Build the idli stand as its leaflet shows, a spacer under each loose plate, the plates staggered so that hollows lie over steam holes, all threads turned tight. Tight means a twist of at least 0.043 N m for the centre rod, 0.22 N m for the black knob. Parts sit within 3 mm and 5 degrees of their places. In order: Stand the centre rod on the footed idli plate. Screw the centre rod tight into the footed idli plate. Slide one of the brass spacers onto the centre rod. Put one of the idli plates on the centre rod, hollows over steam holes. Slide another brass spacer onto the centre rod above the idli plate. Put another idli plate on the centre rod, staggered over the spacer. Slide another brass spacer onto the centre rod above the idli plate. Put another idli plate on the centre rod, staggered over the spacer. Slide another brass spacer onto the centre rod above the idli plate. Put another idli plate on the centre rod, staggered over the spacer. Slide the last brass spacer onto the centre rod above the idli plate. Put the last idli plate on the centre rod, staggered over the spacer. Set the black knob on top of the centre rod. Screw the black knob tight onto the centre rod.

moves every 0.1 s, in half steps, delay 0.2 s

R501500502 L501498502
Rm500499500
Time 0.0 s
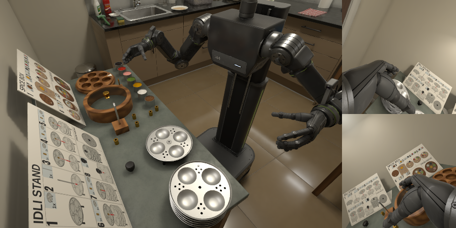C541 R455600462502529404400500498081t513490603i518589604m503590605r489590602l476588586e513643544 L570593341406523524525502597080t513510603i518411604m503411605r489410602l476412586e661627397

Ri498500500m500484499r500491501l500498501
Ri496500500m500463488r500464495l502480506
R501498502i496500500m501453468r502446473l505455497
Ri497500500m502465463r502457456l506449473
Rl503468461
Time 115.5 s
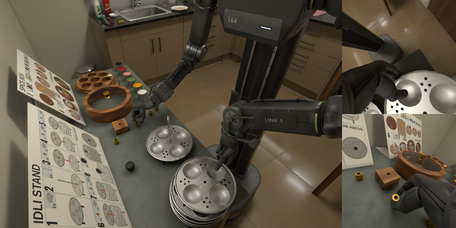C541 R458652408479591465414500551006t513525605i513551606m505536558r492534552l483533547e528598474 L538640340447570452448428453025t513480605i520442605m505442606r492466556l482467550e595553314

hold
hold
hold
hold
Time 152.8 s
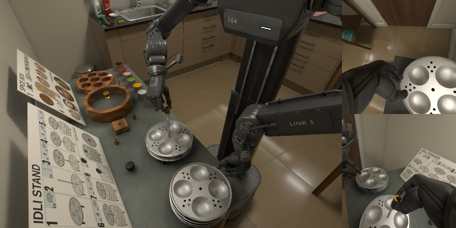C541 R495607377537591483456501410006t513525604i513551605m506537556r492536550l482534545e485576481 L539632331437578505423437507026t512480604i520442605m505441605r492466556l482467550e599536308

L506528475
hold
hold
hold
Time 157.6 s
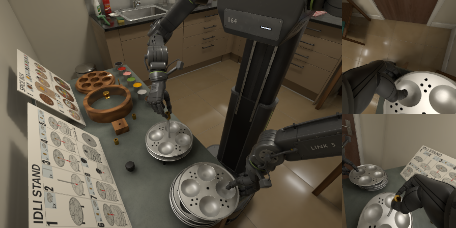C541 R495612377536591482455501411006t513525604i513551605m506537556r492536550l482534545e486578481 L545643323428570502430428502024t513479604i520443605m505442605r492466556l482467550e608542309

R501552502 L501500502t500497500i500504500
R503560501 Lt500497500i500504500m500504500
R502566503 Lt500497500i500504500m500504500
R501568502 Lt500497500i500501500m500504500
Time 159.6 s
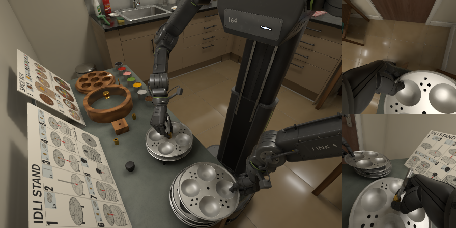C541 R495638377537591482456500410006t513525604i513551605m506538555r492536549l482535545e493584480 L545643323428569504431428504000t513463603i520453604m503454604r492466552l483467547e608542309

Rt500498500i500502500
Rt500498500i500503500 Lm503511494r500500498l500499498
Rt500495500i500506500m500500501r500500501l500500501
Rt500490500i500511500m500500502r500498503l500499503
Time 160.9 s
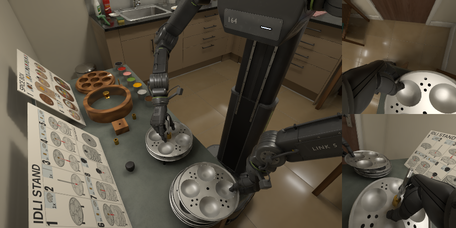C541 R495638377537591482456500410038t513505605i512574606m506537562r492534555l482532550e493584480 L545643323428569504431428504000t513463603i516453604m507454604r491465547l482465543e608542309

R494494506 Lm498511494r500499500
R486486511
R471474518
R453462523
R435462527500506500500
R417466529500512500500
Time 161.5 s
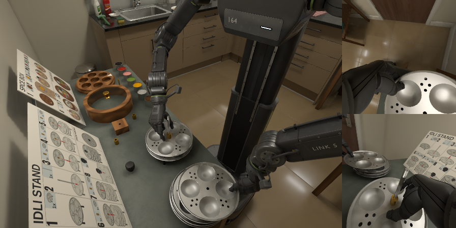C541 R493636378537591482456500410038t513505605i512574606m506537562r492534555l482532550e492582481 L545643323428569504431428504000t513464603i517454604m507455604r491464547l482465543e608542309

R396478530500520500500
R373486530500528500500
R356496528500532500500
R348506526501536502500e473478490
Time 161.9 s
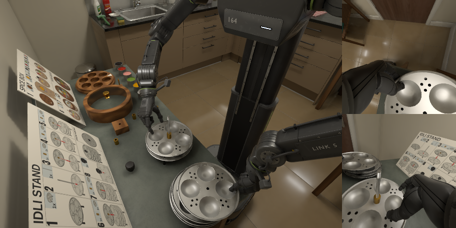C541 R481631382536591480451500413038t513505605i512574606m506537562r492534555l482532550e487577484 L545643323428569504431428504000t513464603i517454604m507454604r491464547l482465543e608542309

R347518524501536502500
R352526521501536502500
R369536515499530503500
R391542509499526503500
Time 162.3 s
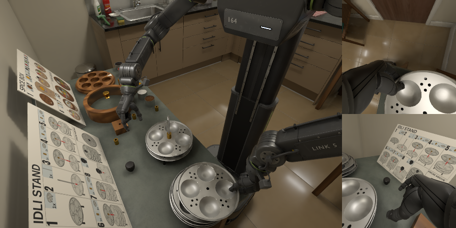C541 R457631386532591474436501423038t513505605i512574606m506537562r492534555l482532550e482573484 L545643323428569504431428504000t513464603i517454604m507454604r491464547l482465543e608542309

R427548502 Lt501473484m497512493
R457546498501510502500
R482534497
hold
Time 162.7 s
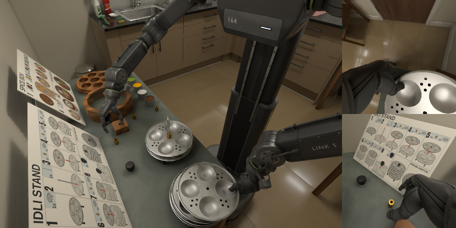C541 R438637387528591470426500433038t513505605i512574606m506537562r492534555l482532550e481574477 L545643323428569504431428504000t513464603i516454604m507455604r491464547l482465543e608542309

hold
R500502500
hold
hold
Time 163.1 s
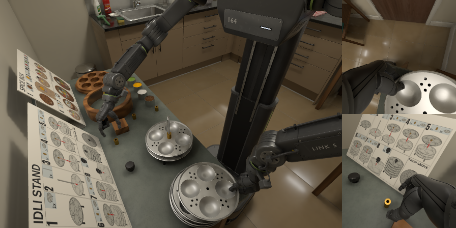C541 R436642387527591469425500434038t513505605i512574606m506537562r492534555l482532550e481575473 L545643323428569504431428504000t512464603i516454604m507455604r491464547l482465543e608542309

Li500514493
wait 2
Lr500503501
hold
Lr500503502
Lr500502501
hold
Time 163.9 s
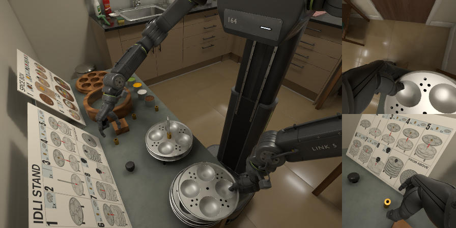C541 R436642386527591470425500434038t513505605i512574606m506537562r492534555l482532550e481575473 L545643323428569504431428504000t512464603i515454604m506455604r491467548l482465543e608542309

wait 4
R507512496t499505500i500496500 L501498502500500507500
R511526491 L502496503501500513500
R513538487t500504500i500496500 L504494502502500522500
R515542486t500503500i500496500 L505492501502500527500
R514538489t500503500i500496500 L505492501501500529500
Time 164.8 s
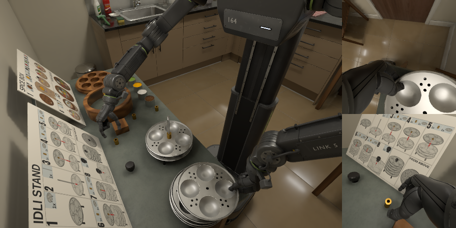C541 R436644386527591469425500434033t512508605i512571606m506537562r492534555l482532550e481576472 L545643323426567504433426504000t512464603i515454604m506455604r492468549l482465543e609542309

R513532490t500504500i500495500 L505488501501500532500
R509524492t500504500i500495500 L505486501502500531500
R507516496t500504500i500495500 L505480501501500529500
Rt500504500i500494500 L503472501500500523500
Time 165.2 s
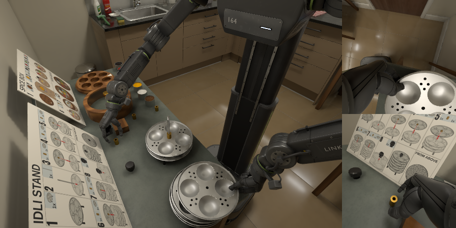C541 R438650384527591469425500434027t512512605i512566606m506537562r492534555l482532550e483579468 L545642323417555504445417503000t511465603i515455603m506455604r492468549l482465543e617544310

R503504501t500504500i500494500 L503466501500500519500
Rt500504500i500494500 L504460502501500513500
Rt500505500i500494500 L501454502502500511500
Rt500505500i500494500 L501450502
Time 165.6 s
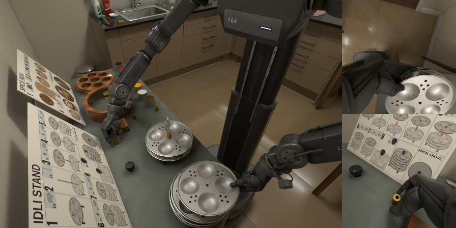C541 R439652383527591470425500434019t513516605i512559606m506537562r492534555l482532550e484579466 L545638323410544505456410503000t511466604i515456603m506455603r492468549l482465543e624545312

Rt500505500i501494500 L501452502
Rt500505500i501493500 L501464502
Rt500505500i501493500
Rt500502499i500497499
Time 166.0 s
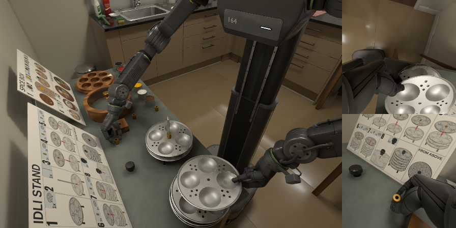C541 R439652383527591470425500434010t513522605i513553606m506537562r492534555l482532550e484579466 L545631323408540505460408502000t511466604i515456603m506455603r492468549l482465543e628541311

Rt500506498i501493497m500500499
Rt501511497i502489496m500500497r500500498l501501498
Rt501513496i502488495
Rm500500497r500500497 L502498503499500503500
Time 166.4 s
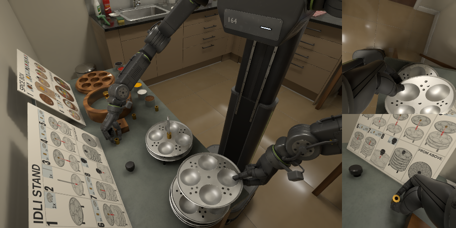C541 R439652383527591470425500434008t512523605i513550606m506537562r492534555l482532550e484579466 L545628323408540505460408502000t511466604i515456603m506455603r492468549l482465543e629540311

Rt502513497i502488496m500500497l500500498
Rr500500498
Rm500500497r500500498l500500498 L501498502
hold
